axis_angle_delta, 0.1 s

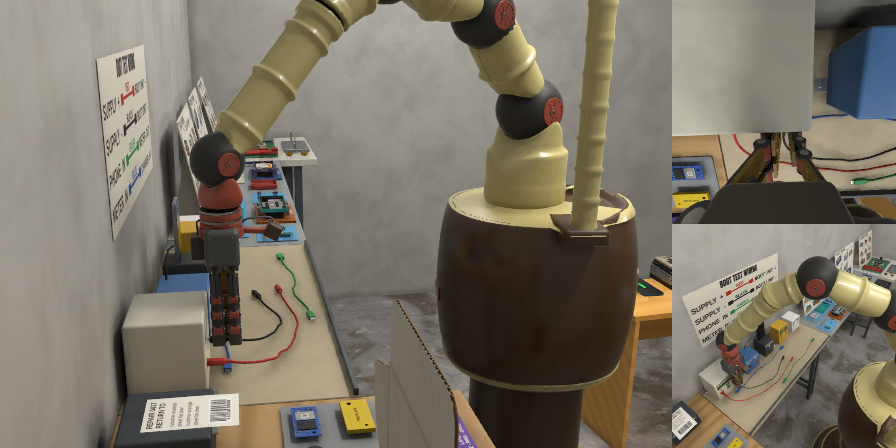R 584 366 57, 0 -1 -100, 15 -99 1, 10. Base. Camera 401 1433 538, 1 -96 -27, -100 -1 -1

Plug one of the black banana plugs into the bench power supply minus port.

position: 1.2 0.2 0.3; rotation: 0.29 -0.95 -0.08 1.3; gripper: 0.0
base: 0.0 0.0 0.0
